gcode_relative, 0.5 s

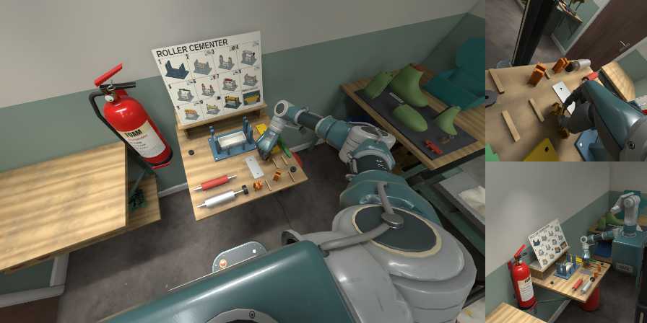R 473 -261 40, -3 7 -100, -52 85 8, 8, tips 15 30 124, 16 61 125, 6 45 62, -10 43 56, -22 42 51. Base. Head -19 59. Camera 118 -27 688, 48 -16 -86, -32 -95 0

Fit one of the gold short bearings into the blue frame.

G91 G1 X0.1 Y1.3 Z-4.9 A-6.3 B2.1 C-2.6 S0.0
